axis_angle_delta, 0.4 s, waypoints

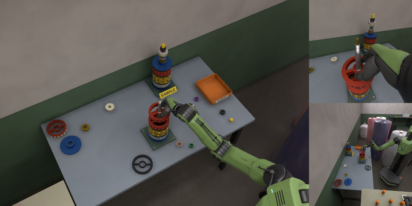R 657 -384 238, 52 16 -84, 32 -95 1, 19, tips 14 24 124, 15 70 125, 7 45 62, -10 43 56. Base. Camera 350 484 1590, 21 -54 -81, -92 -39 2

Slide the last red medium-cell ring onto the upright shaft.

position: 0.0 0.0 -2.0; gripper: 0.3; thumb: 0.2 2.2 -0.6; index: 0.3 -2.1 -0.6; middle: 0.0 0.0 0.0; ring: 0.0 -0.1 0.0
